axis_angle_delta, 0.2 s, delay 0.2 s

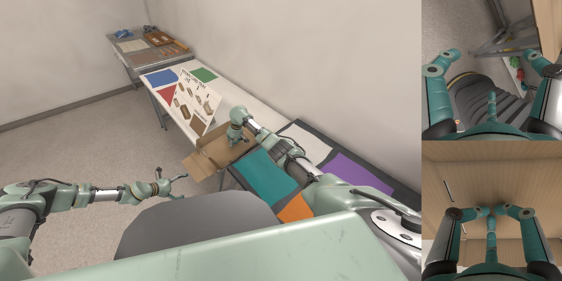R 583 -233 812, 1 0 -100, 6 100 0, 11, tips 0 -13 141, 12 6 142, -12 6 142. L 407 108 745, 33 -62 -71, 33 -63 70, 119, tips 0 68 147, 59 -34 147, -59 -34 147. Base. Head -10 52. Camera 96 -11 1501, 61 -11 -79, -17 -98 0

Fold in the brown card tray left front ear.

right position: -0.5 0.0 -1.4; rotation: 0.18 0.98 0.10 0.7; gripper: 2.7; thumb: 0.0 -0.9 0.5; index: 0.7 0.4 0.4; middle: -0.5 0.4 0.4
left position: 0.5 0.0 1.7; rotation: 0.99 -0.06 -0.08 0.4; gripper: 10.0; thumb: 0.0 -1.3 0.0; index: -0.9 0.5 0.0; middle: 0.9 0.5 0.0
base: 0.0 0.0 0.0
